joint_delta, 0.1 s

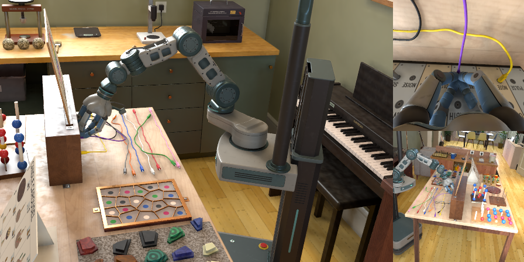R joints 36 -65 30 89 -2 32 -46, 677 175 83, 41 25 -88, 16 93 34, 2, tips 0 -12 159, 11 0 159, 0 10 157, -9 0 158. Torso joints 553. Base. Camera 37 1670 925, 12 -88 -45, -98 -17 7

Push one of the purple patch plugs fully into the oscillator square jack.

R498502502497499500500498t500518490i475500484m500479487r521500486 B500500500
